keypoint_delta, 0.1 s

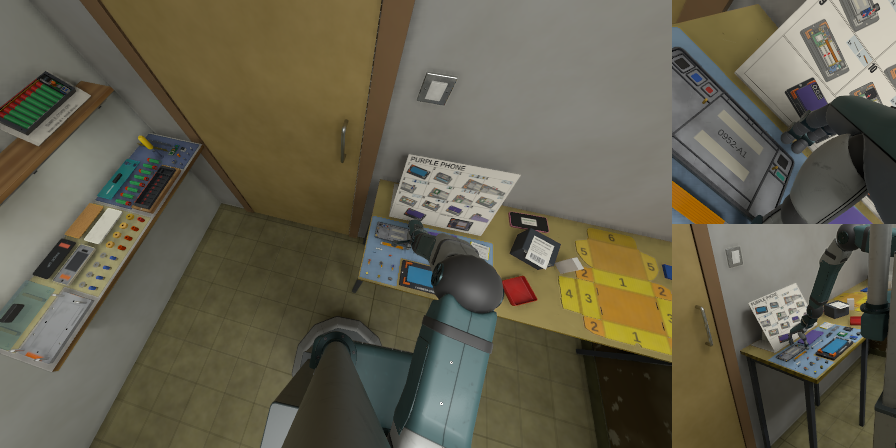R 312 886 338, 8 100 -2, 27 0 96, 87, tips 15 -4 124, 21 97 125, 4 98 126. Base. Head 100 66. Camera 908, 0 91 41, 100 0 0

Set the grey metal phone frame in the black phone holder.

R500505500499501496501500505t500500500i500500500m500500500 B500500500 E499500
